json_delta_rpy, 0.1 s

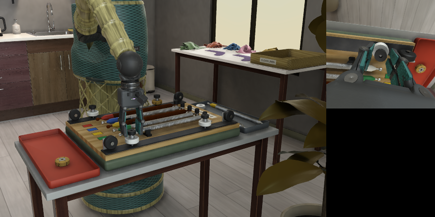R 892 -495 124, -1 -1 -100, -28 -96 1, 42. Base. Camera 1875 -1136 556, -75 60 -29, 62 78 -1

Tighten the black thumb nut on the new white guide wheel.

{"arm": {"position": {"x": 0.5, "y": 0.1, "z": -0.5}, "rotation": {"roll": -0.3, "pitch": -0.1, "yaw": 11.8}}}
